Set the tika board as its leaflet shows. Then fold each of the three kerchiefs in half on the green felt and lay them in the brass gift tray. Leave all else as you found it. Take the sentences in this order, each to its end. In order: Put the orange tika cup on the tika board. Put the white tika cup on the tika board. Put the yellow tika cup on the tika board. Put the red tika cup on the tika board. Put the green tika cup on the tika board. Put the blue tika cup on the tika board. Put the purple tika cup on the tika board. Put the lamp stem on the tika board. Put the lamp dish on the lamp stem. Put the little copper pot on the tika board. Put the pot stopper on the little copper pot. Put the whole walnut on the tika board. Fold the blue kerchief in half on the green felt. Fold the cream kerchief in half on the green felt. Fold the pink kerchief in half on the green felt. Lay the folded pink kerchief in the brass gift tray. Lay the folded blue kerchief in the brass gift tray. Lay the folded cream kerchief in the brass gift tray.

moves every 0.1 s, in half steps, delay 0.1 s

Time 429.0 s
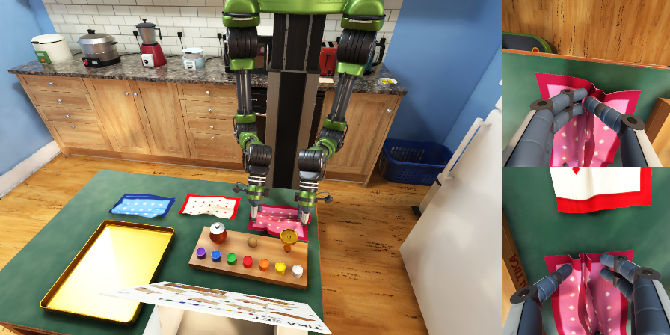C539 R505677403500600501518499598041t500470646i512529647m488528647e497647502 L548678396500600502484502401000t500505641i512493645m488493644e591647484

Rt500495500i500506500m500506500
R501500506t500496500i500504500m500504500
Rt500494500i500506500m500506500
R501500506t500496500i500504500m500504500
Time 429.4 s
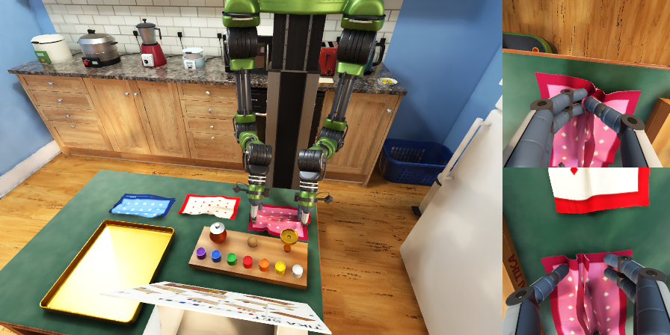C539 R505677404500600501518499598052t500465646i512534647m488534647e497647502 L548678396500600502484502401000t500505641i512493645m488493644e591647484

Rt500493500i500505500m500505500
R501498504t500494500i500504500m500504500
R501498504t500494500
hold
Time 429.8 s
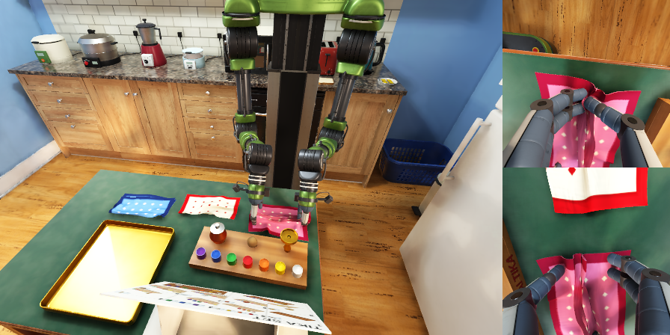C539 R505677404500600501518499598063t500459646i512539647m488539647e497648503 L548678396500600502484502401000t500505641i512493645m488493644e591647484

Rt500501500
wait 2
R500500500502500500500t500499500i500502500m500502500
Rt500497500i500504500m500504500
R500500498
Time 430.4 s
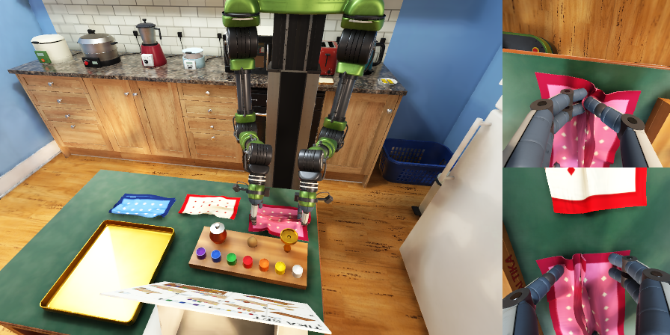C539 R505677405500600501518499598064t500458646i512540647m488540647e497648503 L548678396500600502484502401000t500505641i512493645m488493644e591647484

R500500498t500496500i500504500m500504500
R499500496
R499500496t500495500i500504500m500504500
R499500496t500495500
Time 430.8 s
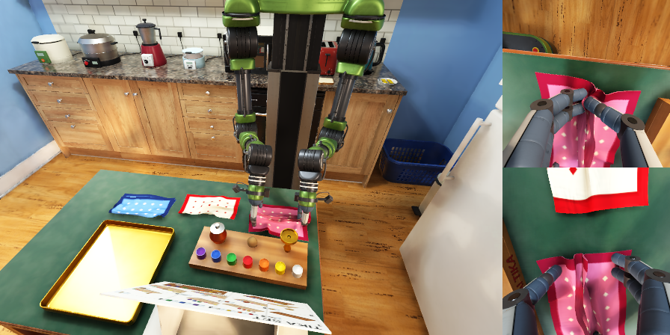C539 R505677404500600502518498598072t500455645i512545647m488545647e497647502 L548678396500600502484502401000t500505641i512493645m488493644e591647484

R499500496t500493500i500503500m500503500
R499500494t500494500i500502500m500502500
Rt500493500i500503500m500503500
R499500494502500500500t500494500i500503500m500503500
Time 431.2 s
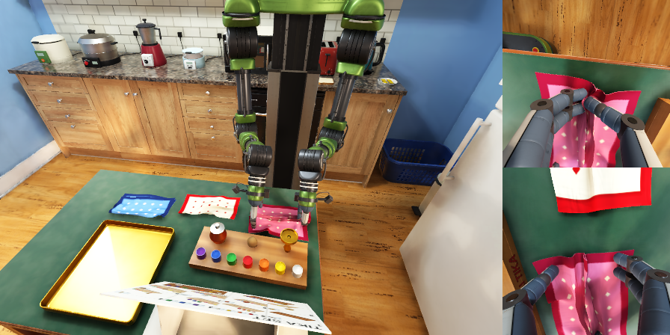C539 R505677403500600502518498598080t500450646i512548647m488548647e497647501 L548678396500600502484502401000t500505641i512493645m488493644e591647484

Rt500493499i500504500m500504500
R499500494t500494499
hold
hold
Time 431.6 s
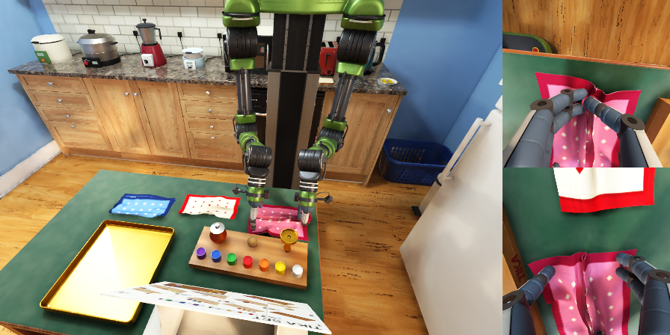C539 R505677402500600502518498598090t500445645i512551647m488551647e497647500 L548678396500600502484502401000t500505641i512493645m488493644e591647484

hold
R500500500t500499500
Rt500500501
hold
Rt500501501
R500500502t500501500
R500496502500500500500
R500492502498500500500t500503500i500497500m500497500
R500488502t500504500
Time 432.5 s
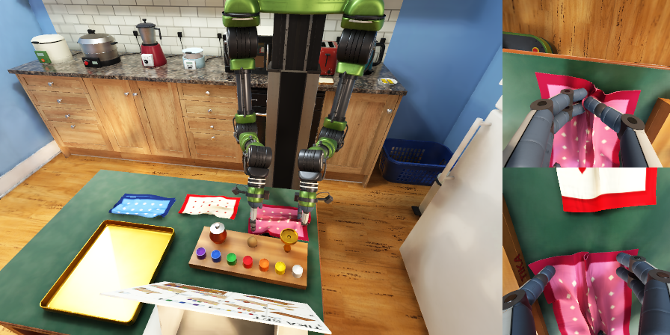C539 R505677402500600502518498598089t500445646i512552647m488552647e497647499 L548678396500600502484502401000t500505641i512493645m488493644e591647484

R502488502
R502488502t500513500i500490500m500490500
R502490502498500500500t500505500i500495500m500495500
Rt500504500i500496500m500496500
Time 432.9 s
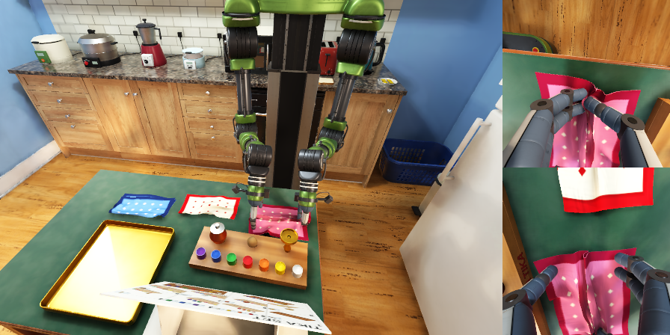C539 R505676402500600501518499598080t500451646i512548647m488547647e497647499 L548678396500600502484502401000t500505641i512493645m488493644e591647484

Rt500506500i500495500m500495500
R502496502t500514498i500489499m500489499
Rt500505500i500495500m500495500
Rt500504500i500496500m500496500
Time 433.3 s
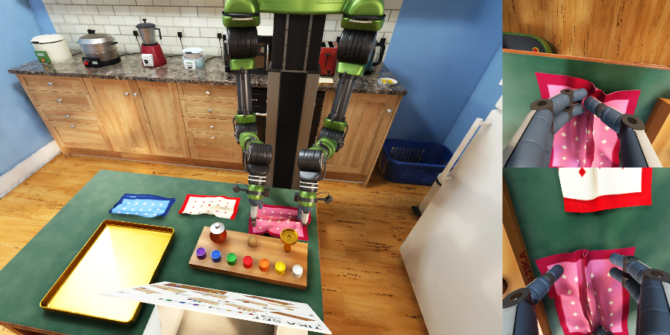C539 R505675402500600501518499598067t500458646i512542647m488542647e497647500 L548678396500600502484502401000t500505641i512493645m488493644e591647484

Ri500500501m500500501
Rt500504500i500497500m500497500
Rt500503500i500497500m500497500
Rt500504499i500496499m500496499
R502498502t500510498i500492499m500492499
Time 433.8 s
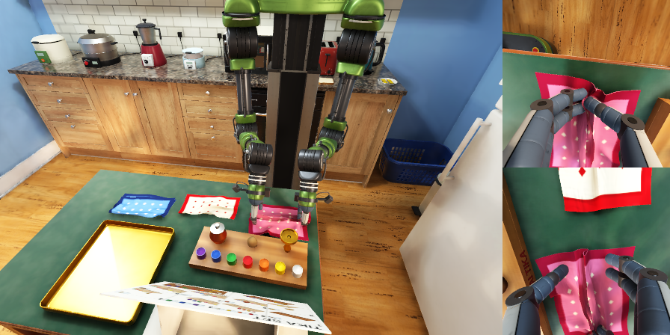C539 R505675402500600501518499598052t500466645i512535647m488535647e497647500 L548678396500600502484502401000t500505641i512493645m488493644e591647484

R502498502498500500500t500501500i500499500m500499500
Rt500507499i500494499m500494499
Rt500501501i500498500m500498500
Rt500503500i500497500m500497500
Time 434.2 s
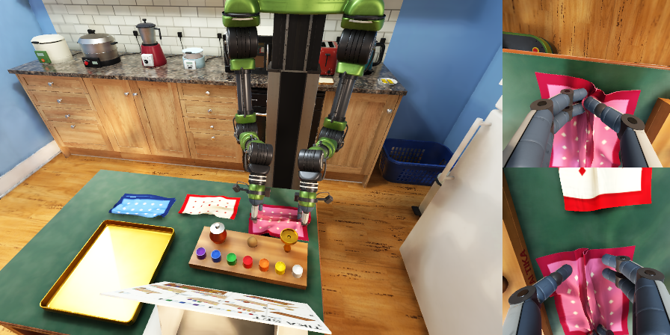C539 R506675401500600500518500598042t500471645i512530646m488530646e497647500 L548678396500600502484502401000t500505641i512493645m488493644e591647484

R500502502t500511498i500491499m500491499
R500506502t500503501i500497501m500496501
R500508502502500500500t500502501i500497501m500496501
R500510502t500500502i500497501m500497501
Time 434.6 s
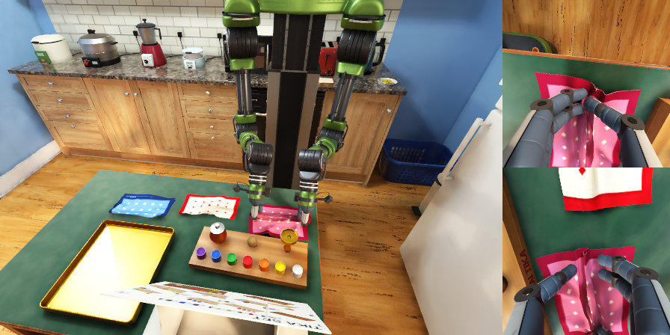C539 R506675402500600500518500598027t500479644i512524646m488523646e497647500 L548678396500600502484502401000t500505641i512493645m488493644e591647484

R500508502i500496500m500495500
R500508502t500503499i500498499m500497499
Rt500508497i500494498m500494498
R500506502t500501500i500498500m500499500
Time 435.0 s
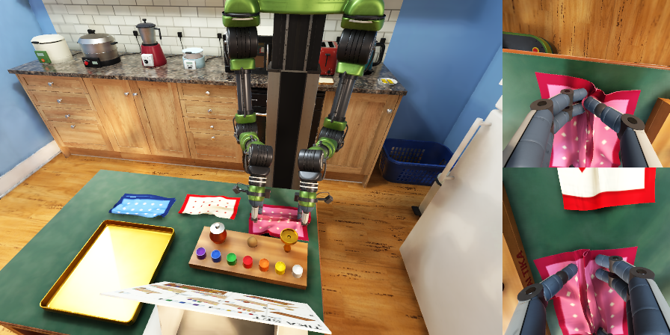C539 R506676401500600501518499598024t500479645i512521646m488520646e497647500 L548678396500600502484502401000t500505641i512493645m488493644e591647484

Rt500501500i500499500m500499500
Rt500499501i500500501m500499501
Rt500502500i500499500m500499500
Rt500507498i500494499m500495499
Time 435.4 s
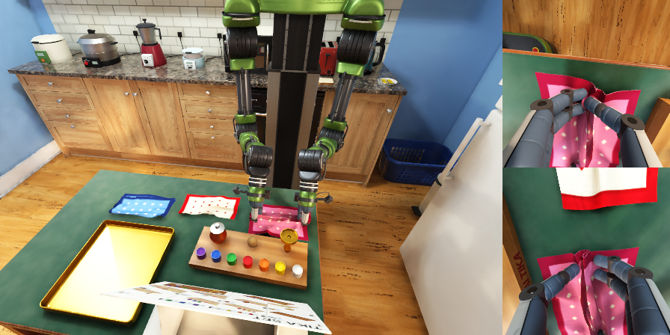C539 R506677401500600501518499598019t500482645i512519646m488518646e497647500 L548678396500600502484502401000t500505641i512493645m488493644e591647484

Rt500500501i500499500m500499500
Rt500504499i500496499m500495499
Rt500499502i500499501m500499501
Rt500503499i500498500m500498500
Rt500508497i500494498m500494498
Rt500499500i500500501m500501500
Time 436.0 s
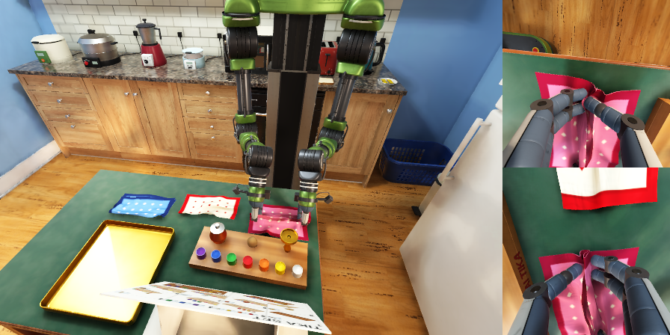C539 R506677401500600501518499598011t500486645i512515646m488514646e497647500 L548678396500600502484502401000t500505641i512493645m488493644e591647484

Rt500502500i500499500m500499500
Rt500506498i500495499m500495499
Rt500513494i500490496m500490496
Rt500514493i500488495m500488495
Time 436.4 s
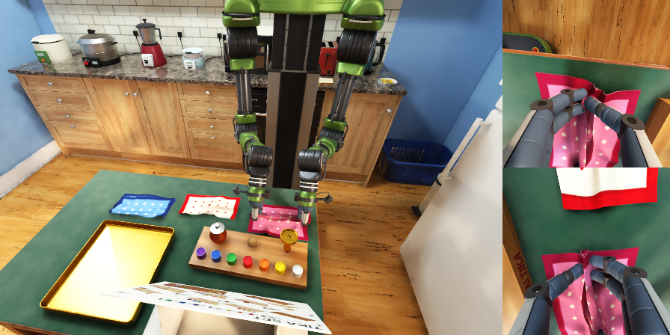C539 R506677401500600501518499598004t500490644i512512646m488511645e497647500 L548678396500600502484502401000t500505641i512493645m488493644e591647484

R500500502t500513493i500488495m500488495
Rt500516492i500487494m500486494
Rt500518490i500486493m500484493
hold
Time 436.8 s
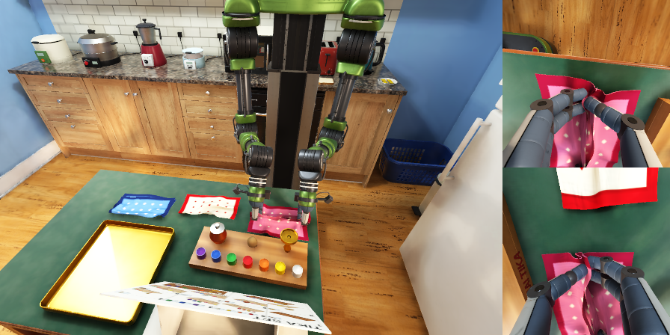C539 R506677401500600501518499598000t500494642i512508644m488509645e497647500 L548678396500600502484502401000t500505641i512493645m488493644e591647484

Ri500485493m500483492
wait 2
R500494502 L500494502
R501488504 L501488504
R501480506 L501480504
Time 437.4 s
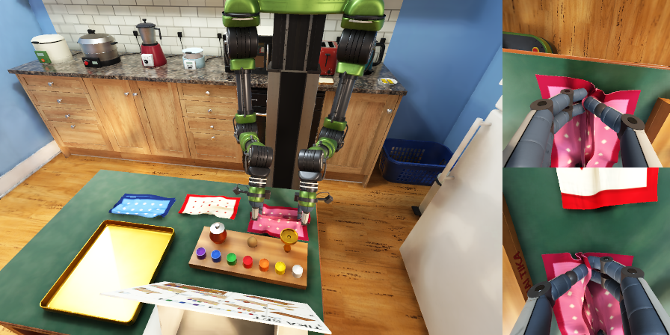C539 R506677402500600501518499598000t500494642i512508644m488509645e497647500 L548678396500600502484502401000t500505641i512493645m488493644e591647484

R499472508t500518490 L501472506498500500500
R500466510 L501466508
R500462512 L504462511
R501460516 L504462513
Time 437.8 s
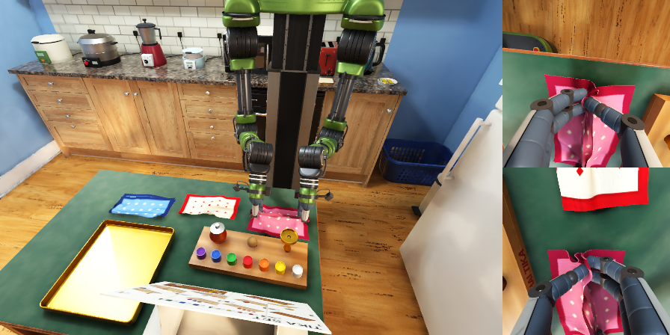C539 R506674402500600501518499598000t500495641i512508644m488508644e497647500 L548674397500600501484501401000t500505641i512493645m488493644e591647484

R501460518 L505462515498500500500
R502462522 L503462520
R500464524 L504462524
R501464528 L504462526
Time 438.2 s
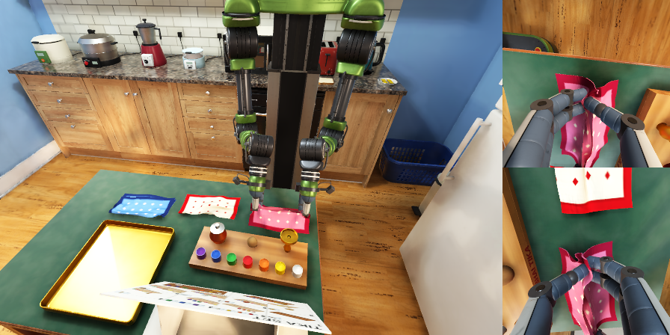C539 R506668405500600501518499598000t500495641i512508644m488508644e497647500 L548668399500600501484500401000t500505641i512493645m488493644e591647484

R501464532498500502500 L507464527
R504466534 L507466529
R504468534 L508468533
R504472536500500500500 L506470534
